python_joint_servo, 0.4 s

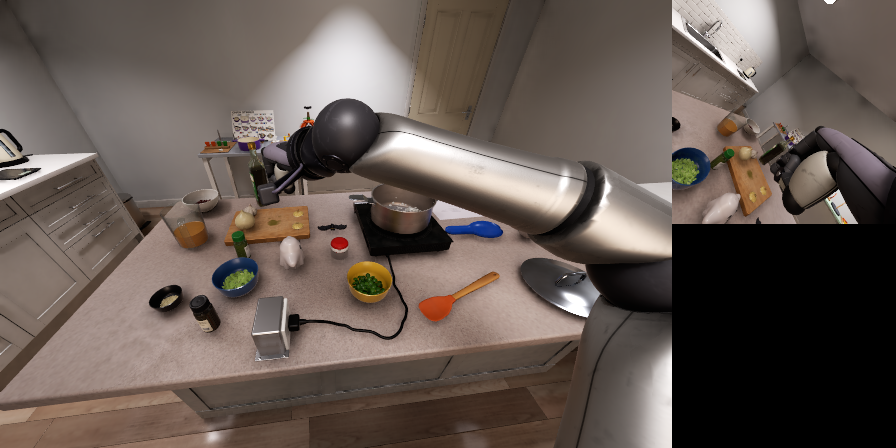R joints 138 34 80 100 -86 -49 43, 500 57 1288, 35 25 -90, 74 51 43, 0, tips 18 37 68, 15 40 104, 5 37 63, -8 34 56. Torso joints 775. Base. Head -6 35. Camera 139 -12 1465, 81 -8 -58, -10 -99 0
arm.servo_j([2.412, 0.599, 1.403, 1.738, -1.497, -0.860, 0.750])
arm.gripper.move(0.000)
arm.move_thumb(0.018, 0.037, 0.068)
arm.move_index(0.015, 0.040, 0.104)
arm.move_middle(0.005, 0.037, 0.063)
arm.move_ring(-0.008, 0.034, 0.056)
torso.move(0.775)
base.move(0.000, 0.000, 0.000)
head.move(-0.100, 0.617)

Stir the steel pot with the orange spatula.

arm.servo_j([2.412, 0.594, 1.403, 1.735, -1.498, -0.860, 0.751])
arm.move_index(0.014, 0.040, 0.105)
base.move(0.010, -0.081, 0.000)
